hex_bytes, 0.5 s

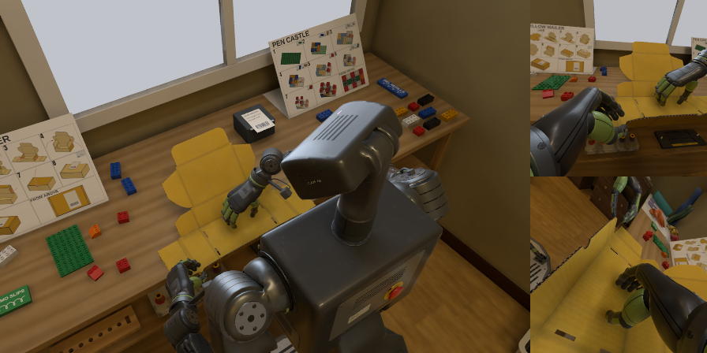R -69 1065 804, -5 100 6, -83 -1 -56, 53, tips 15 13 124, 21 82 125, 4 81 125, -12 82 121, -27 84 109. L -181 1029 601, 35 69 63, 69 26 -67, 15, tips 15 -32 124, 21 -61 125, 4 -62 125, -12 -62 122, -28 -64 109. Base. Camera 1082, 0 73 68, 100 0 0

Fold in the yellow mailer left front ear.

8008008008008008007827F57F47FF8008008008008008008008008008008008009136829B47777D96DBD75800800800800800800800800800800800800800800800800800800
